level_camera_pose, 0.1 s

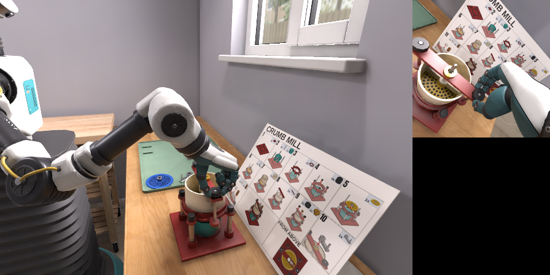R 23 300 437, 0 100 0, 88 0 47, 20, tips 15 30 124, 24 65 125, 6 64 125, -10 40 63, -21 39 58. Base. Camera 490, 0 36 93, 100 -1 0
R506575359500600500588500547020t500500500i500500500m500500500r500500500l500500500 B500500500

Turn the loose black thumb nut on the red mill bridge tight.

R506575359500600500600500504005t502517495i499490497m500493497r500500498l501500498
